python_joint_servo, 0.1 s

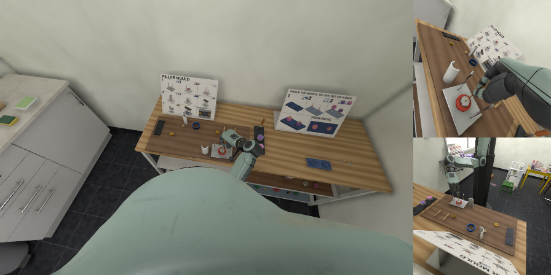R joints 45 3 100 44 -80 -63, 516 -204 129, 20 7 -98, 92 33 21, 0, tips 28 47 149, 27 67 150, 8 52 82, -13 49 72. Torso joints 799. Camera 97 -13 943, 51 -10 -86, -19 -98 0
arm.servo_j([0.778, 0.048, 1.746, 0.765, -1.395, -1.105])
arm.gripper.move(0.000)
arm.move_thumb(0.028, 0.047, 0.149)
arm.move_index(0.027, 0.067, 0.150)
arm.move_middle(0.008, 0.052, 0.082)
arm.move_ring(-0.013, 0.049, 0.072)
torso.move(0.799)

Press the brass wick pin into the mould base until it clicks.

arm.servo_j([0.778, 0.048, 1.755, 0.765, -1.401, -1.099])
arm.move_thumb(0.029, 0.055, 0.147)
arm.move_index(0.027, 0.062, 0.148)
